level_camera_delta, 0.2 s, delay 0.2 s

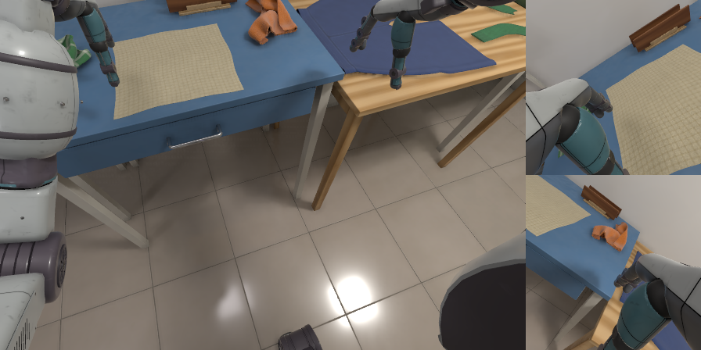R 253 363 513, 0 100 0, -40 0 92, 119, tips 21 -14 152, 30 130 154, 6 130 155. L -342 356 514, 0 100 0, 40 0 -92, 119, tips 21 13 152, 30 -130 154, 6 -130 154. Base. Head -24 59. Camera 588, 0 86 51, 100 0 0

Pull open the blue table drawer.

R499500501500500500500 L499501501500500500500 B424517464
